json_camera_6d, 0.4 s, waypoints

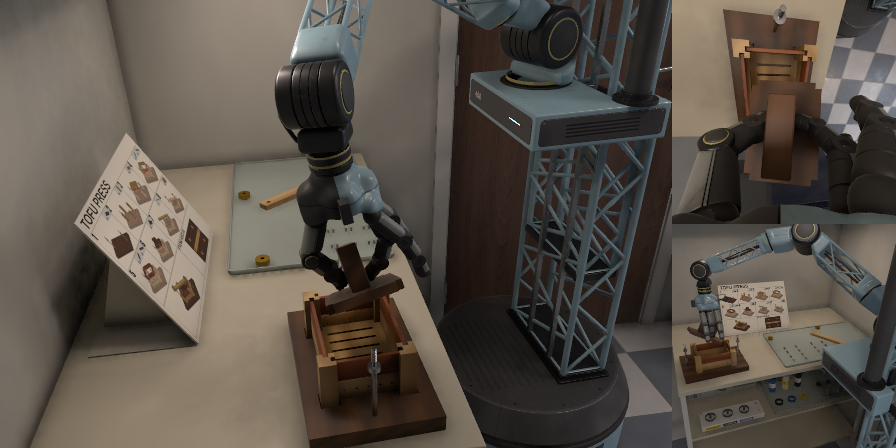R 29 71 886, 20 84 51, 96 -26 6, 22, tips 0 -25 176, 30 94 176, 0 20 177, -30 94 176. Camera 687, -4 -88 -48
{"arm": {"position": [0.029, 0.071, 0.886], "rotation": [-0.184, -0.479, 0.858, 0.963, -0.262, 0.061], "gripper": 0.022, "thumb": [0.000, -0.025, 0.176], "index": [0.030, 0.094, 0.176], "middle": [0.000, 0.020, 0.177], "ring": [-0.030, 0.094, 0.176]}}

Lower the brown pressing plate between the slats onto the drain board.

{"arm": {"position": [0.025, 0.044, 0.875], "rotation": [-0.184, -0.479, 0.858, 0.963, -0.263, 0.059], "gripper": 0.007, "thumb": [0.000, -0.004, 0.168], "index": [0.030, 0.095, 0.176], "middle": [0.000, -0.016, 0.158], "ring": [-0.030, 0.095, 0.176]}}
